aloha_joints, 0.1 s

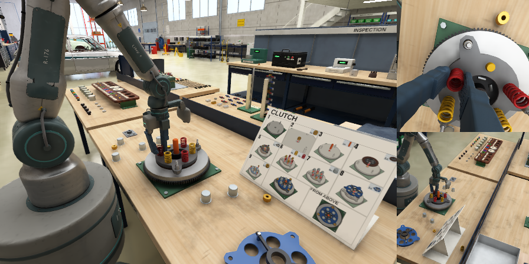R joints -22 12 137 0 30 94, 355 132 93, 0 0 -100, 95 32 0, 24. Torso joints 130. Base. Camera 273 -587 494, 28 86 -42, 95 -31 -1
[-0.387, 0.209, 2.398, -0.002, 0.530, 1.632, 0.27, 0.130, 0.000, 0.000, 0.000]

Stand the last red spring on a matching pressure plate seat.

[-0.391, 0.206, 2.403, -0.009, 0.521, 1.642, 0.38, 0.130, 0.000, 0.000, 0.000]
